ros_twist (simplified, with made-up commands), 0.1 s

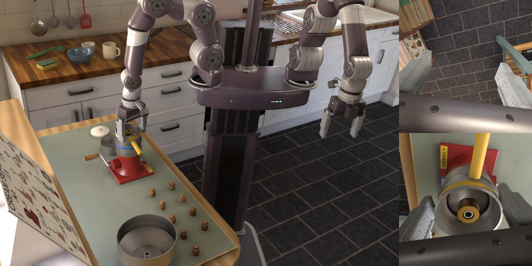R 125 -462 194, 0 -1 -100, 67 -74 1, 92. L 404 197 363, 0 0 -100, 0 100 0, 94. Base. Camera 1413 -424 1012, -83 14 -53, 13 99 6

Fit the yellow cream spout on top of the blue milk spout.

right_twist: {linear: {x: 0.000, y: 0.004, z: -0.012}, angular: {x: 0.00, y: 0.00, z: 0.00}}
right_gripper: {position: 0.082}
left_twist: {linear: {x: 0.000, y: 0.000, z: 0.000}, angular: {x: 0.00, y: 0.00, z: 0.00}}
left_gripper: {position: 0.094}
cmd_vel: {linear: {x: 0.000, y: 0.000}, angular: {z: 0.00}}
